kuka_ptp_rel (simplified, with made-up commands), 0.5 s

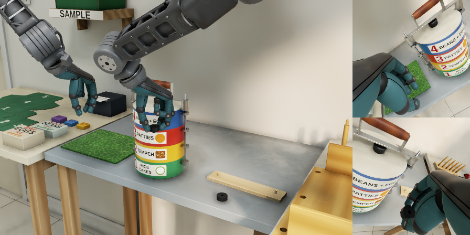R joints -46 22 -68 97 -73 -82 122, -67 -73 956, -1 0 -100, 89 -47 0, 21, tips 15 27 124, 24 64 126, 7 63 125, -10 42 60. L joints -37 43 -85 105 -74 -77 116, -100 140 972, 0 0 -100, -100 0 0, 16, tips 15 -31 124, 24 -62 125, 6 -62 125, -10 -40 66. Torso joints 675. Base. Camera -814 -603 1294, 80 50 -33, 53 -85 0

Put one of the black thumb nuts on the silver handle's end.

R: PTP_REL {A1 1.15, A2 -6.13, A3 -5.32, A4 9.63, A5 -2.71, A6 -4.43, A7 -20.16}
R: GRIP(6.3)
L: GRIP(15.6)
